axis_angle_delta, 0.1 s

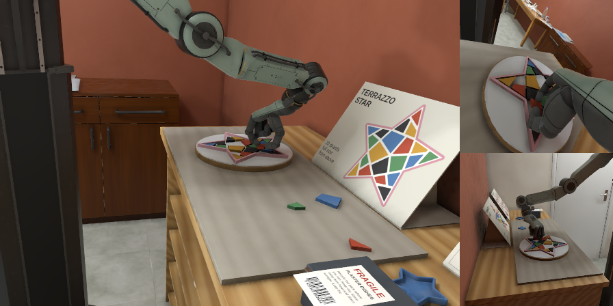R 272 540 52, 0 0 -100, -100 -1 0, 8, tips 22 37 129, 24 73 131, 8 54 76, -14 52 68. Base. Camera 854 -368 409, -58 74 -34, 77 63 7

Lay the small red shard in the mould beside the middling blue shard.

position: 0.0 0.0 -0.7; gripper: 0.0; thumb: 0.1 0.5 -0.2; index: 0.1 -0.4 -0.2; middle: 0.0 -0.1 0.1; ring: 0.0 -0.1 0.0
